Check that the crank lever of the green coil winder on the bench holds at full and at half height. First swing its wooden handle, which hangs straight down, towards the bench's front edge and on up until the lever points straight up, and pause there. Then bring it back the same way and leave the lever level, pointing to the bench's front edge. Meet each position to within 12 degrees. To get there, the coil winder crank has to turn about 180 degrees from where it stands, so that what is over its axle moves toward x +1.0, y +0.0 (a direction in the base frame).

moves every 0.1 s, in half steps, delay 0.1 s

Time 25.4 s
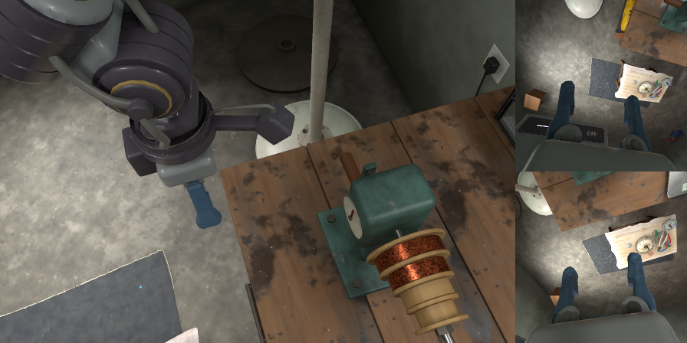C562 R478602300500600500527500404072e433517331 L450573375500600500527500404072e401516412

hold
R502506505503506497500
R508516512507514494500
R513530524512524488500
R519544535517530486500
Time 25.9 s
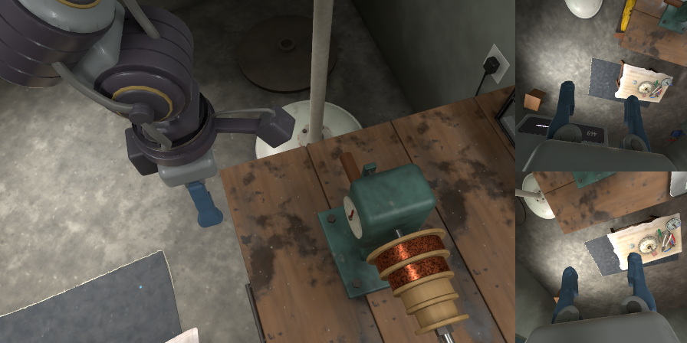C562 R478604301502600502522502402072e433517330 L450573375500600500527500404072e401516412

R524556544521536483500
R528564550522538481500
R531568554521540479500
R532570554521540479500
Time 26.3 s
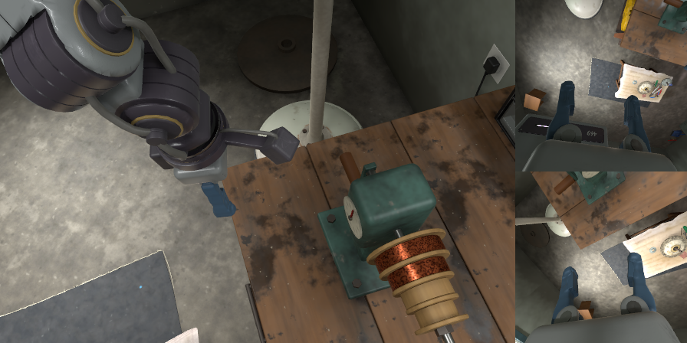C562 R483614309514598512501512401072e437519327 L450573375500600500527500404072e401516412

R535570553523540480500
R536572552523538480500
R538570551523538480500
R539570549523540480500
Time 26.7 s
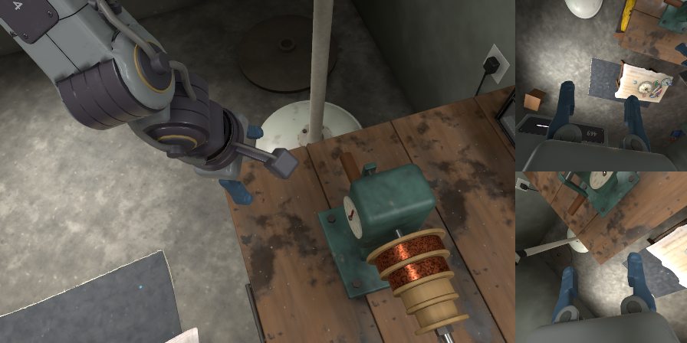C562 R489627318529594520480526406072e443525325 L450573375500600500527500404072e401516412

R542570548523540480500
R543570546523540480500
R546570543521540479500
R547568541521540479500
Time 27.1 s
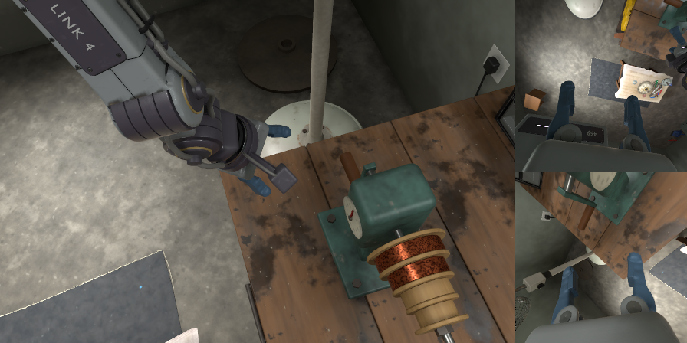C562 R497639326545587523462541417072e451534325 L450573375500600500527500404072e401516412

R551568537521540479500
R555566534523538480500
R558566531523538480500e527584512
R563564526522540481500
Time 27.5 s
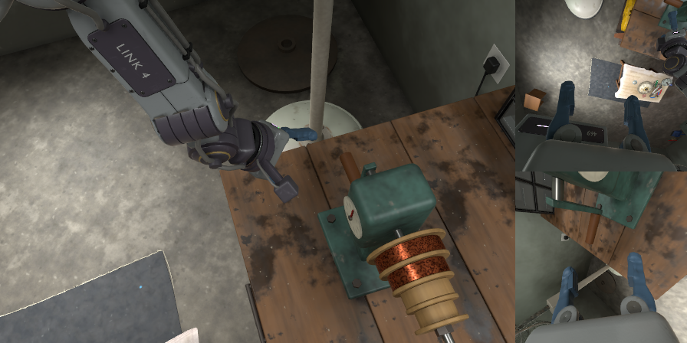C562 R506651333560578521450556434072e458547326 L450573375500600500527500404072e401516412

R567562522522540481500
R571558517521540479491
R570552510521540479500
R566548506521540479483
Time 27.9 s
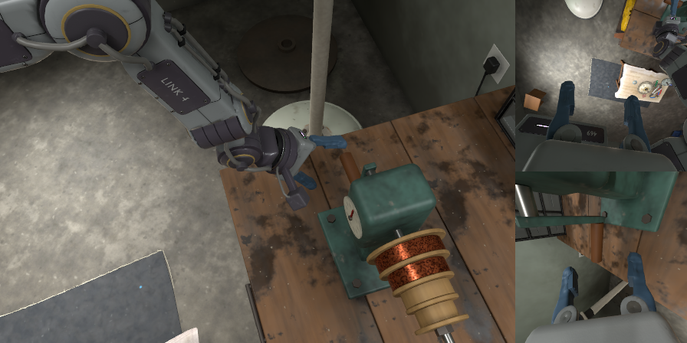C562 R519662337572568514444569455072e462563327 L450573375500600500527500404072e401516412

R559540501520538480500
R552532497519536482480
R543526498516530485500
R533520495511522490500
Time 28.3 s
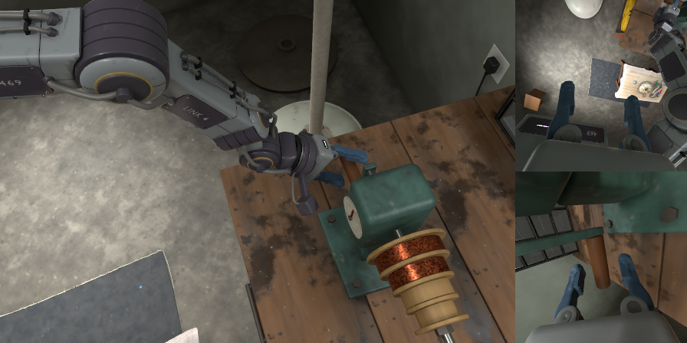C562 R529669337581558504444580477046e461579326 L450573375500600500527500404072e401516412

R521514497508514493500
hold
hold
hold
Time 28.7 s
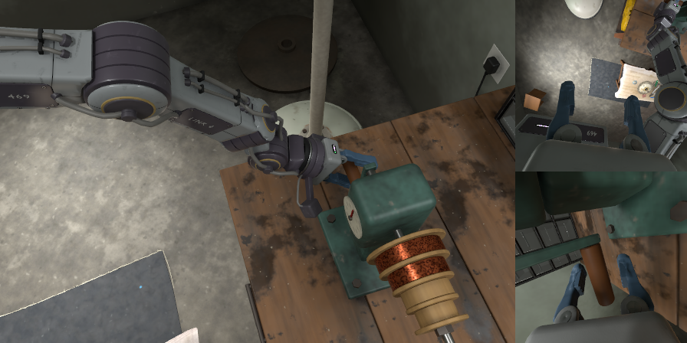C562 R533672336584555500446583486046e460587326 L450573375500600500527500404072e401516412

R500500500500500500485
R499498502
R498498504500500500473
hold
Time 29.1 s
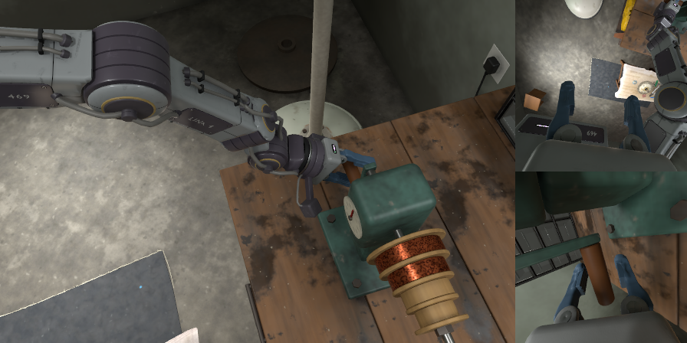C562 R533671337584555500446583486035e460587326 L450573375500600500527500404072e401516412

hold
hold
hold
hold
R485502495498500504500
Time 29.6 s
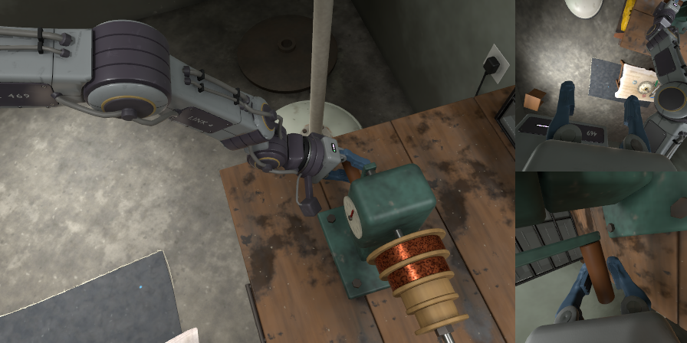C562 R533671337584555500446583486018e460586326 L450573375500600500527500404072e401516412

R469502490498500505500
R454496486496500509500
R440490482497500512500
R434478481496500514500
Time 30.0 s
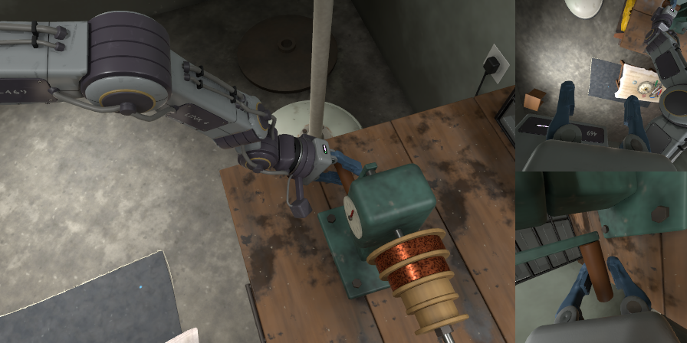C562 R527671336582557499443581484018e461583325 L450573375500600500527500404072e401516412

R434466481495500515500e508426486
R438452483494500517500e505420485
R444444483496502518500e499414484
R456434486497502516500
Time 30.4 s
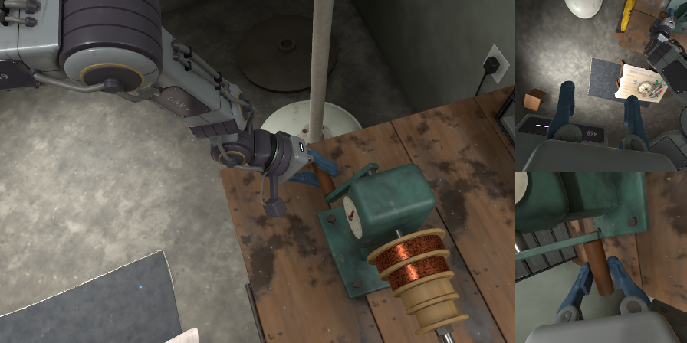C562 R516664332576565498436575482018e462570322 L450573375500600500527500404072e401516412

R469428490495500515500
R485420495495500515500
R501418498495500515500
R518416504496500514500
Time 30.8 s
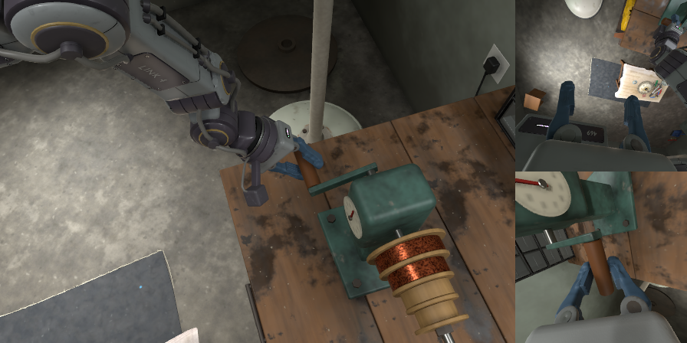C562 R509652331568573496428567480019e461555319 L450573375500600500527500404072e401516412

R532416508496500514500
R547422513496500514500
R559430516496500514500
R569442518494500513500
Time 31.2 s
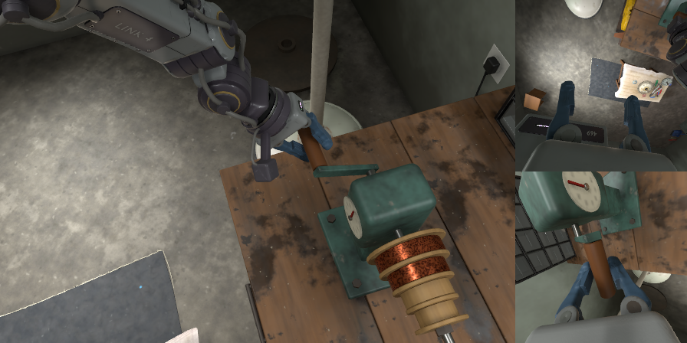C562 R513639332561579494421558479018e456543317 L450573374500600500527500404072e401516412

R572452520496500514500
R570464521496500514500
R568478520497498512500
R554490516498498510500
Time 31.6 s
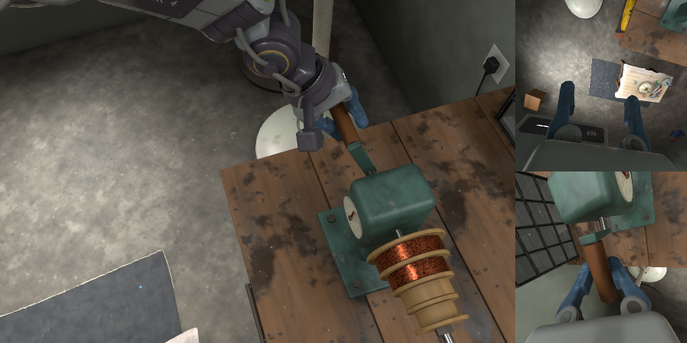C562 R525631335553584491417550478018e456542321 L450573375500600500527500404072e401516412

R541498512499500506513
R525502507499500502500
hold
hold
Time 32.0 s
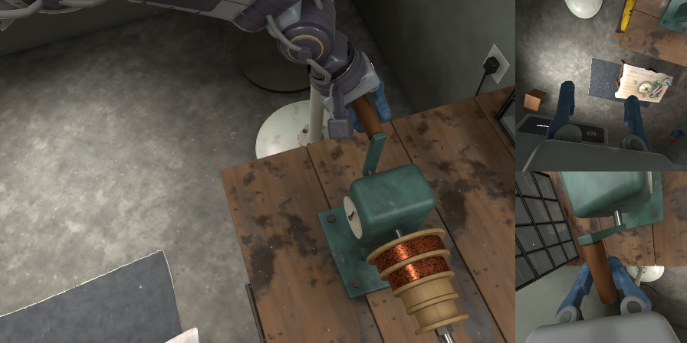C562 R531631336550586491415547477019e458547325 L450573375500600500527500404072e401516412

hold
hold
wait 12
R500500500500500500487
hold
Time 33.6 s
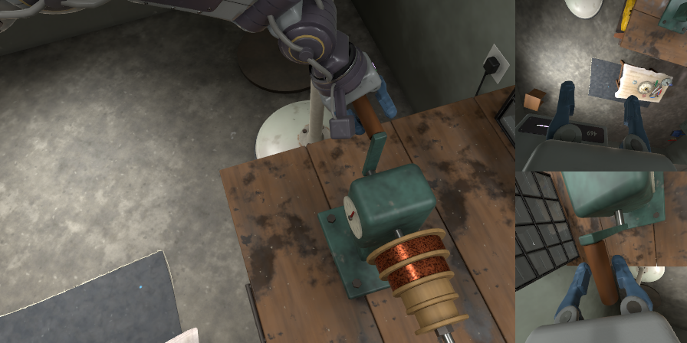C562 R532631337550586491415547477031e458548325 L450573375500600500527500404072e401516412

hold
hold
hold
hold
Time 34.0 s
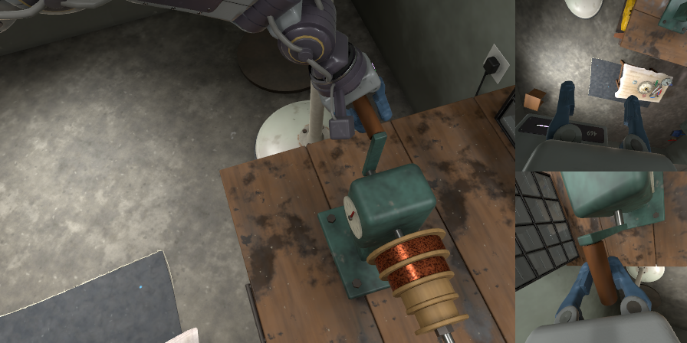C562 R532631337550586491415547477018e458548325 L450573375500600500527500404072e401516412

R496496500501500498500
R485494495502500492500
R471496491505500485500
R457502487505500478500
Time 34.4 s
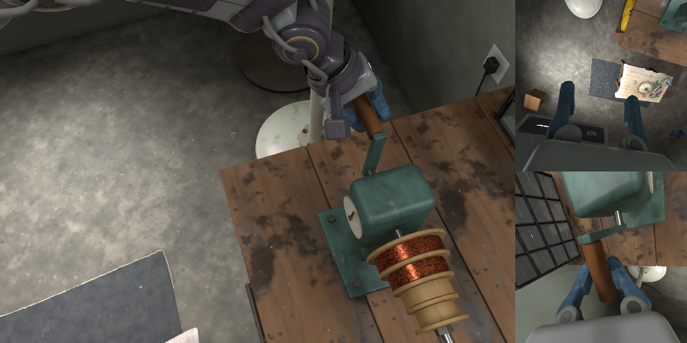C562 R530630336553584491416550477018e458546324 L450573375500600500527500404072e401516412

R448512485508500473500
R441524484510500469500
R441536484510500467500
R445544486510500467500
